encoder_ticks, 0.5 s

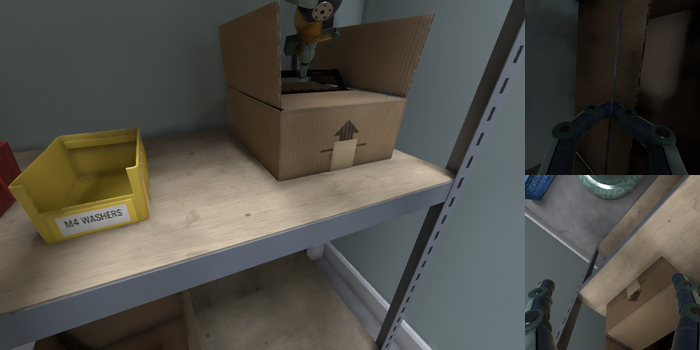R joints 106 19 -64 106 102 -115 1, 358 -6 257, 0 0 -100, 0 100 0, 83, tips 0 -50 96, 0 49 97. L joints 113 21 -120 66 58 -59 103, 653 171 148, 69 34 -64, -46 -49 -74, 0, tips 0 2 95, 0 -2 95. Torso joints 192. Camera 127 35 184, 82 33 -46, 37 -93 0
3251,2260,1316,3257,3213,743,2062,83,0,-50,96,0,49,97,3337,2287,678,2801,2706,1374,3216,0,0,2,95,0,-2,95,192

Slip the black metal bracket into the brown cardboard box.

3251,2260,1316,3257,3213,743,2062,83,0,-49,96,0,49,97,3333,2288,689,2790,2732,1377,3193,2,0,7,96,0,-7,96,192
